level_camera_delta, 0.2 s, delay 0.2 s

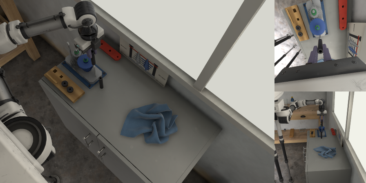R -124 856 585, 0 100 1, 66 -1 75, 17. Base. Camera 1081, 7 90 44, 100 -7 0

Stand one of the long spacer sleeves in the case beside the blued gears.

R499509500500500500483
